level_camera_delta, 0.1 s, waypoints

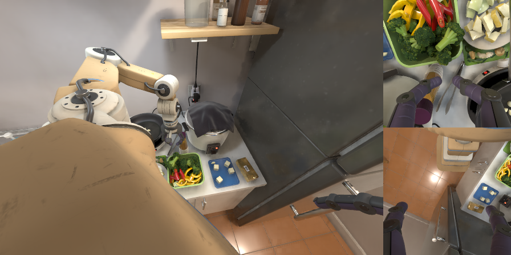R 252 230 -6, 0 100 0, -58 0 81, 126, tips 0 -74 146, 0 74 147. L -88 537 390, -1 100 0, -100 -1 -1, 16, tips 0 17 146, 0 -16 146. Base. Head 54 47. Camera 703, 0 73 68, 100 0 0

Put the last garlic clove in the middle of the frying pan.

R500500499500500500500i500500500 L577497482499504499499t500499500i500500500 B500500500 E497496
